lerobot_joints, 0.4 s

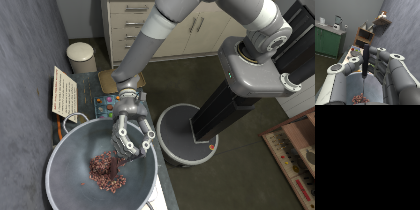R joints -8 56 4 99 -54 -102 127, 575 377 430, -7 100 0, 94 7 32, 9, tips 0 -22 175, 30 11 178, 0 11 178, -30 10 177. Torso joints 955. Base. Camera 615 505 950, -21 -47 -86, -98 11 18
{"j1.pos": -7.9, "j2.pos": 56.4, "j3.pos": 3.5, "j4.pos": 98.9, "j5.pos": -54.3, "j6.pos": -102.4, "j7.pos": 127.4, "grip.pos": 6, "thumb_x.pos": 0.0, "thumb_y.pos": -22.0, "thumb_z.pos": 175.3, "index_x.pos": 30.3, "index_y.pos": 11.4, "index_z.pos": 177.9, "middle_x.pos": 0.0, "middle_y.pos": 10.6, "middle_z.pos": 177.5, "ring_x.pos": -30.3, "ring_y.pos": 9.8, "ring_z.pos": 177.3, "t1.pos": 954.6, "forward.pos": 0.0, "left.pos": 0.0, "turn_left.pos": 0.0}

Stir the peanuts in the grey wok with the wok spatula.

{"j1.pos": -11.0, "j2.pos": 53.3, "j3.pos": -1.5, "j4.pos": 96.6, "j5.pos": -56.1, "j6.pos": -99.5, "j7.pos": 126.1, "grip.pos": 0, "thumb_x.pos": 0.0, "thumb_y.pos": 5.8, "thumb_z.pos": 162.7, "index_x.pos": 30.3, "index_y.pos": -4.3, "index_z.pos": 170.9, "middle_x.pos": 0.0, "middle_y.pos": -7.9, "middle_z.pos": 168.5, "ring_x.pos": -30.3, "ring_y.pos": -4.4, "ring_z.pos": 170.7, "t1.pos": 954.6, "forward.pos": 0.0, "left.pos": 0.0, "turn_left.pos": 0.0}
